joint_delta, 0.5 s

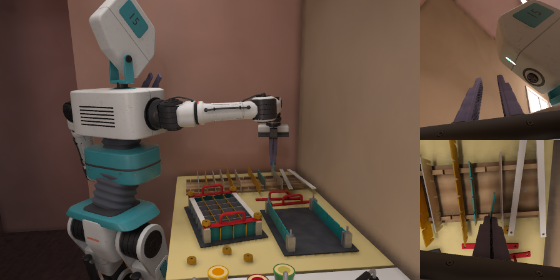R joints 96 66 -99 81 -87 87 -5, 491 -455 945, 1 0 -100, 35 -94 0, 2. L joints 14 11 -31 139 -49 32 -52, 233 -26 1330, -14 -65 74, -92 36 14, 30. Torso joints 381. Base. Camera -838 -883 1347, 85 48 -21, 48 -87 -3

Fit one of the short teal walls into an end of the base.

R510707521628478534603498 L500500500501500499500500 B500500500
